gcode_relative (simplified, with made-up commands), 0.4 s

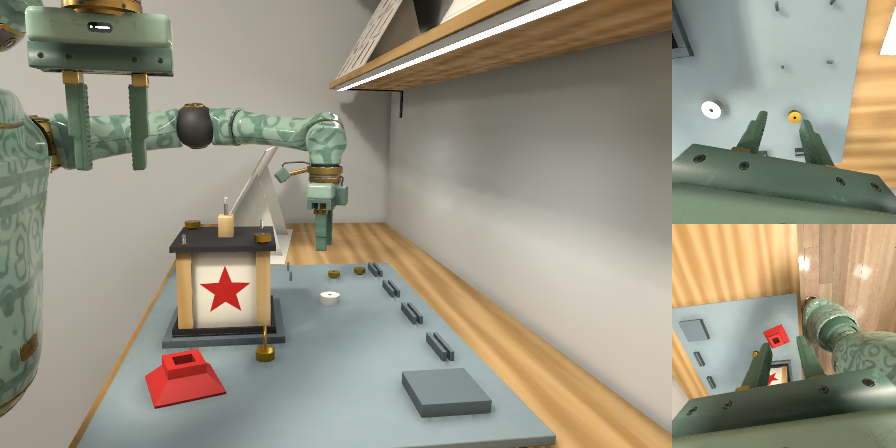R 363 -301 291, 0 0 -100, -99 -11 0, 35. L 628 221 93, 0 0 -100, 32 95 0, 46. Base. Camera 487 -805 322, 16 97 -18, 99 -16 2

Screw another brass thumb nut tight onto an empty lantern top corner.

T2 G91 G1 X20.5 Y16.5 Z-31.9 A-0.3 B0.3 C15.7 S46.1
